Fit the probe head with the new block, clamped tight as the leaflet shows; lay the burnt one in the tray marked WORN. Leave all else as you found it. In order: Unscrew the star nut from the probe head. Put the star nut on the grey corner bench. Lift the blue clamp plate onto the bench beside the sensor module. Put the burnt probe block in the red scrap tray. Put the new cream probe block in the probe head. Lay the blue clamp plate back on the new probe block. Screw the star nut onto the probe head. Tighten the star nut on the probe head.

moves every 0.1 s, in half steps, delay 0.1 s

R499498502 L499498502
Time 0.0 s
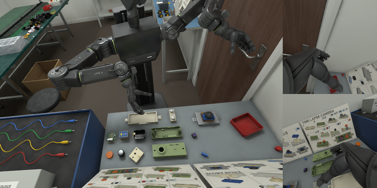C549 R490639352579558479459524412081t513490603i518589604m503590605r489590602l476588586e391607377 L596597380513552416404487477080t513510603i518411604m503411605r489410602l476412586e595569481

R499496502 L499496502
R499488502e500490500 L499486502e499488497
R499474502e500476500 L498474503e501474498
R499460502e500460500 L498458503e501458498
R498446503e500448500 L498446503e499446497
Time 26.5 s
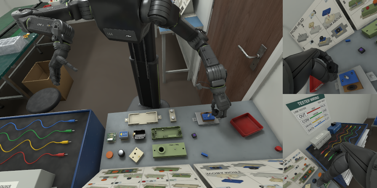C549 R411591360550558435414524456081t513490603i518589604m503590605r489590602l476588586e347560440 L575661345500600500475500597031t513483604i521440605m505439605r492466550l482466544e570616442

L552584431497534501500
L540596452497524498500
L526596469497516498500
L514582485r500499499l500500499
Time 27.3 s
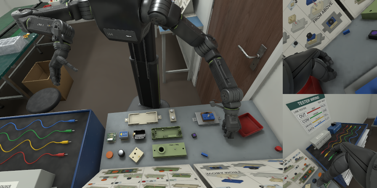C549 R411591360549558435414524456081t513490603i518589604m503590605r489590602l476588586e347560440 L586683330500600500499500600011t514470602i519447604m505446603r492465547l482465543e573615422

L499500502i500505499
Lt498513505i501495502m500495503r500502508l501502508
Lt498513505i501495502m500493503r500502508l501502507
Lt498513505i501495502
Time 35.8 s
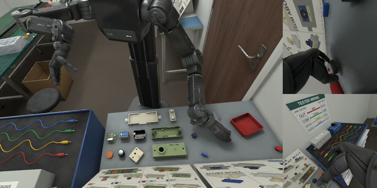C549 R411591360550558435414524456081t513490603i518589604m503590605r489590602l476588586e347560440 L586683326579560512484501599029t513490605i513433605m505463554r491465548l482465543e556629414

L493422522497502520500m500500505r500501505
L488420535496504533500m500501504e552466556
L484428544493508541500m500501504r500500503
L481444549495508546500l500500501
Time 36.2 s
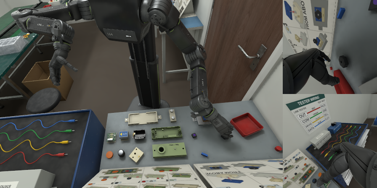C549 R411591360550558435414524456081t513490603i518589604m503590605r489590602l476588586e347560440 L585672330572569510485501599036t513494605i513428605m505463560r491466553l482467548e562626420

L480456551494508548500r500500502l500500501
L480468551494508551500l500500502
L480476551494508551500
L482482552496508552500r500500501
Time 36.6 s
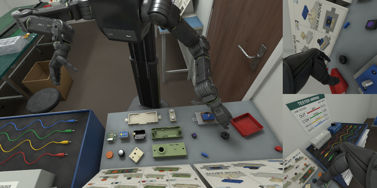C549 R411591360550558435414524456081t513490603i518589604m503590605r489590602l476588586e347560440 L581666337552585505490501599036t513494605i513428605m505464562r492466555l482467549e568620431

L482486552496508552500
L484492552496508552500
L483498550496508552500
L485506547498506548500
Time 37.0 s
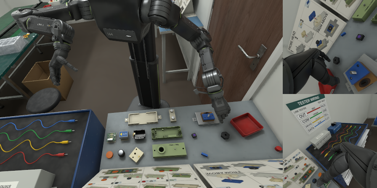C549 R411591360550558435414524456081t513490603i518589604m503590605r489590602l476588586e347560440 L578665345527596501495500600036t513494605i513428605m505464562r492466556l482467550e572615440

L485512543499506544500
L489518536498504537500
L493520526497504527500
L497516517
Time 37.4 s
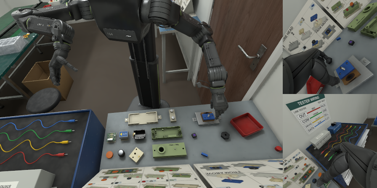C549 R411591360550558435414524456081t513490603i518589604m503590605r489590602l476588586e347560440 L575667351505600500498500600036t513494605i513428605m505464562r492466556l482467550e574610447

hold
hold
hold
hold
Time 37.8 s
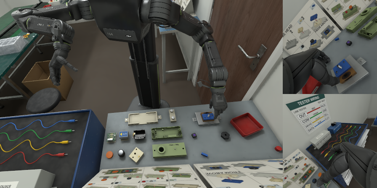C549 R411591360550558435414524456081t513490603i518589604m503590605r489590602l476588586e347560440 L574669352500600499499501600036t513494605i513428605m505464562r492466556l482467550e574608448

hold
Lt500502500i501497500m500500503
Lt500507500i503492500m499496519
Lt500512500i505486500m499476538
Lt500514499i505486499m500454539
Li505491498m501455524
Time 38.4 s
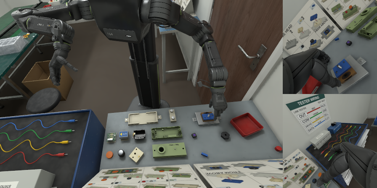C549 R411591360550558435414524456081t513490603i518589604m503590605r489590602l476588586e347560440 L574669352500600499499501600055t512503605i516416606m504454591r492466556l482467550e574608448

Lm501466507
hold
hold
L499504502t500498500i500501500m500503499
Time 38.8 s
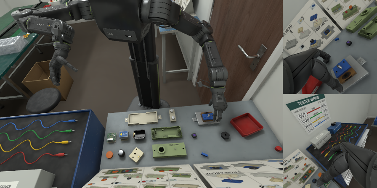C549 R411591360550558435414524456081t513490603i518589604m503590605r489590602l476588586e347560440 L574669352500600499499501600080t512510603i520414605m505412606r492466556l482467550e574608448

L499508502t500493501i500507500m500510499
L499516502t500487501i500510500m500511500
L501520503t500486501m500512500
L501524503502498501500t500488500i500508499m500511500
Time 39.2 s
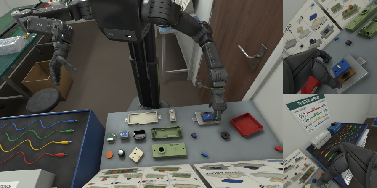C549 R411591360550558435414524456081t513490603i518589604m503590605r489590602l476588586e347560440 L574671352500600499499501600066t513501605i520423606m505421605r492466556l482467550e574609448

L501524503t500496500i500503500m500505500
L499524502t500496500i500504500m500504500
L499522502t500497500i500501500m500501500
L499518502t500490500i500503500m500504500r500500499l500500499
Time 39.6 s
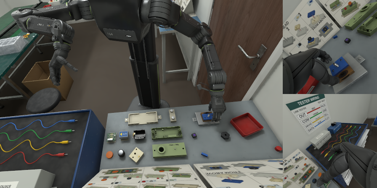C549 R411591360550558435414524456081t513490603i518589604m503590605r489590602l476588586e347560440 L574675352500600500498500600052t513493605i520428606m505429605r492466556l482467550e573610447

L501514503t500501500i500499500m501500500r500499500l500500501
Lt500494500i500504500m500504500r500500499l500500499
Lt500503500i500501500m500499500r500500501l500500501
L499500502
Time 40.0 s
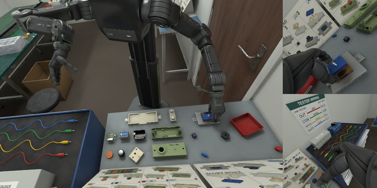C549 R411591360550558435414524456081t513490603i518589604m503590605r489590602l476588586e347560440 L574677352500600500498500600044t513488605i520430606m505432605r492466555l482467550e572611446

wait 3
Lt500497500i500502500m500503500
Lt500492500i500508500m500508500
Lt500488500i500512500m500512500
Lt500495500i500506500m500506500
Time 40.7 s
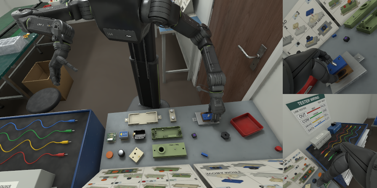C549 R411591360550558435414524456081t513490603i518589604m503590605r489590602l476588586e347560440 L574677352500600500498500600038t513486605i520435606m505435605r492466556l482467550e572612446

Lt500495499i500502499m500502499r500500499l501500499
Lt501490497i499504498m500504498r500500497l501500498
Lt502483495i499507498m500507497
Ll501500498
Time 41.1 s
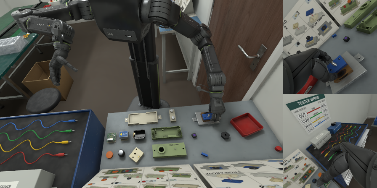C549 R411591360550558435414524456081t513490603i518589604m503590605r489590602l476588586e347560440 L574677352500600500498500600030t513481604i520439605m505438605r492466554l482467549e572612446

L499496502t501484496i499509499m500509498r500500498l501500498
L499486502r500500498
L501470503r500500498l500500498
L501450503r500500498l500500498
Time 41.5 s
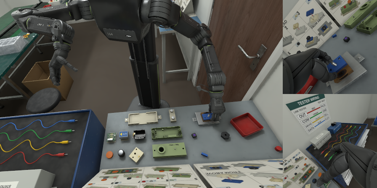C549 R411591360550558435414524456081t513490603i518589604m503590605r489590602l476588586e347560440 L574676352500600500498500600029t513481604i519439605m506439605r492466552l483467547e572612446

L498434499
L490426478r500500498l500500498
L481430451
L474460420500502500500e521502426
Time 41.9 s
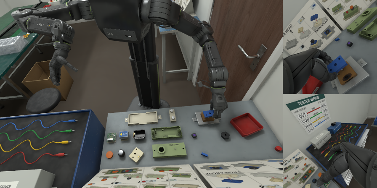C549 R411591360550558435414524456081t513490603i518589604m503590605r489590602l476588586e347560440 L574667350500600500498500600029t513481604i519439605m506439605r492466550l482467545e574609447

L470496401r500499498l500499499
L470542401
L474574413
L480594438
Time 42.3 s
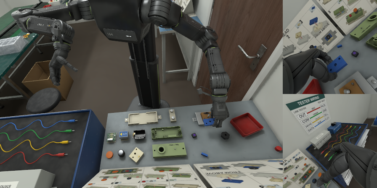C549 R411591360549558435414524456081t513490603i518589604m503590605r489590602l476588586e347560440 L569667336500600500498500600029t513481604i519439605m506439605r492466548l482466544e576610434

L487596461
L490584482
L494564494t500484496i500509498r499499499l500499499
L497540501
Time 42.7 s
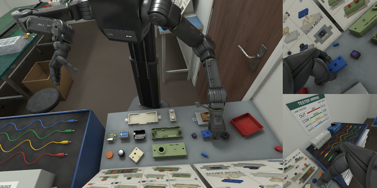C549 R411591360549558435414524456081t513490603i518589604m503590605r489590602l476588586e347560440 L567681329500600500498500600029t513481604i519439605m506439605r492466548l482466543e572617424

L499520502
hold
hold
hold
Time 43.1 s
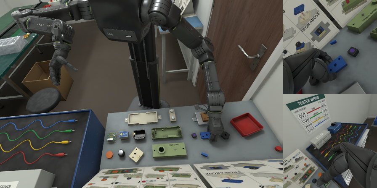C549 R411591360550558435414524456081t513490603i518589604m503590605r489590602l476588586e347560440 L567685329500600500499500600029t512481604i520440605m506439605r491465547l482465543e570618423

hold
L499500502t501492499i499504500m499504499
Lt501500500i500501500m500501500
Lt500501500i500499500m500499500
Lt500501500i500498500m500498500
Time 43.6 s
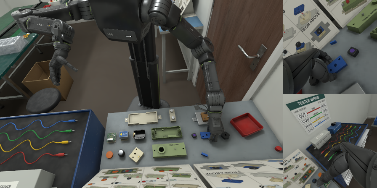C549 R411591360550558435414524456081t513490603i518589604m503590605r489590602l476588586e347560440 L567685329500600500498500600031t512483604i520439606m505439605r491465547l482465543e570619423

Lt500501500i500497500m500497500
L499498502t500502500i500496500m500497500
L499486502t500509500i500490500m500492500r500500502l500500502
L500468504t501516500i500483499m500486500r500501503l500501503
L501440510r500501506l501502505
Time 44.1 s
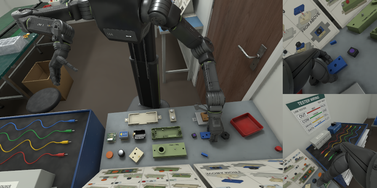C549 R411591360550558435414524456081t513490603i518589604m503590605r489590602l476588586e347560440 L567685329500600500498500600043t512488604i520432606m506433605r491465548l482465543e570618423

L503416521t501509500i500493500l500501503
L506402544t500503500l500500503
L508400566r500500502l500500502
L512420595r500500502
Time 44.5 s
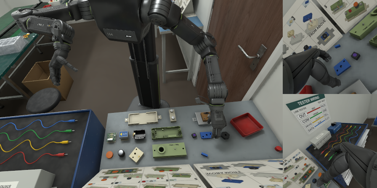C549 R411591360550558435414524456081t513490603i518589604m503590605r489590602l476588586e347560440 L568673332500600500498500600065t513499604i520422605m506423605r491466553l481467548e574615428

L514450613
L514496613l501500501
L513538596r500500501
L507566564
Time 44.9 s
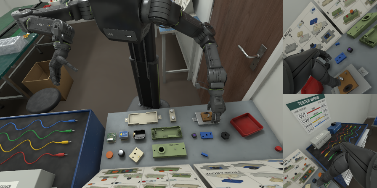C549 R411591360550558435414524456081t513490603i518589604m503590605r489590602l476588586e347560440 L569666348500600499498501600064t512499605i520422605m506422605r491466555l482467549e576609443

L504578535
L500570514
L501558506
L500536504
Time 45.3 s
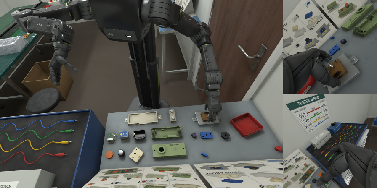C549 R411591360550558435414524456081t513490603i518589604m503590605r489590602l476588586e347560440 L570677354500600500498500600064t512499605i520422605m506422605r491466555l482467550e573611448

L500520504
hold
hold
hold
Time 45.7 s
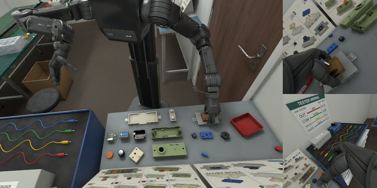C549 R411591360550558435414524456081t513490603i518589604m503590605r489590602l476588586e347560440 L570681354500600500498500600064t512499605i520422605m506422605r491466555l482467550e571612448

hold
Lt500495500i500505500m500506500
Lt500489500i500511500m500511500
Lt500488500i500511500m500512500
Lt500499500i499500500m500501500
Lt500497500i499500500m500501500r500500499
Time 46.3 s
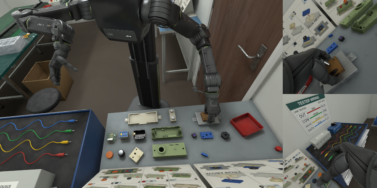C549 R411591360550558435414524456081t513490603i518589604m503590605r489590602l476588586e347560440 L570681354500600500498500600048t513491605i520430606m506430605r491466555l482467550e571612448

Lt501488499i499505500m500505499r500500497l500500498
Lt501479497i499510499m499510498
Lm499510498
L499490502t501478496i500513498m499514497r500500498l501500498
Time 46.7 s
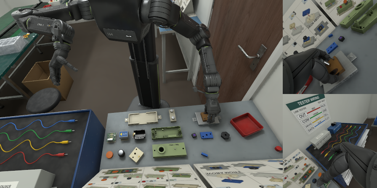C549 R411591360550558435414524456081t513490603i518589604m503590605r489590602l476588586e347560440 L570681354500600500498500600045t513488605i519430605m505430605r491466553l482467548e571612448

L499478502m500514497r500500498
L501460503r500500498l501500498
L501440503t502477495r500500498l500500498
L501424503
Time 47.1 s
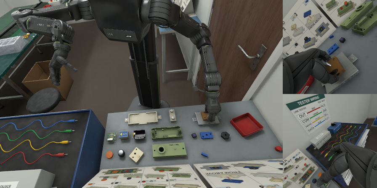C549 R411591360550558435414524456081t513490603i518589604m503590605r489590602l476588586e347560440 L570677354500600500498500600044t513489605i520432605m505431605r492466551l483467546e572612448

L501414503i499512499r500500498l500500498e508482514
L519414496500496500500e505488508
L554422485500490500500e506494494
L590440473500482500500r500499499l500499499e502508478
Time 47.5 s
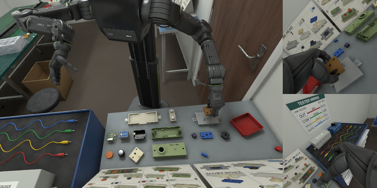C549 R411591360550558435414524456081t513490603i518589604m503590605r489590602l476588586e347560440 L572665354500600500497500600044t513489605i520432605m506432605r492466549l482467544e574608450

L614462465500476500500e504512463
L625482462500474500500
L630500461500472500500
L632518462498472499500r500499499l500499499
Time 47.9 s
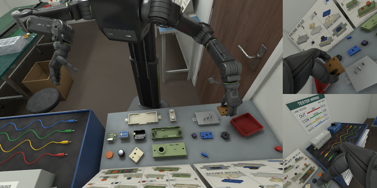C549 R411591360550558435414524456081t513490603i518589604m503590605r489590602l476588586e347560440 L589659348500600500486500599044t513489605i520432605m506432605r492465548l482466543e575609446

L629534463498474499500
L616550466499476497500
L597564473499480497500
L571568481499484497500
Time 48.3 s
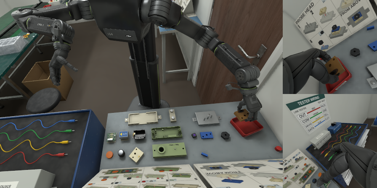C549 R411591360549558435414524456081t513490603i518589604m503590605r489590602l476588586e347560440 L608665342499600500473500596044t513489605i520432605m506432605r492465547l482465542e577609435

L544562490
L521544497
L509526501
hold
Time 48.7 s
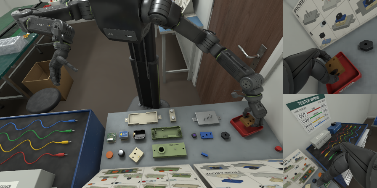C549 R411591360549558435414524456081t513490603i518589604m503590605r489590602l476588586e347560440 L615674340499600500468500595044t513489605i520432605m506432605r492465547l482465542e576611427

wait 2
L499498502
hold
L499506502
L499524502498498499500
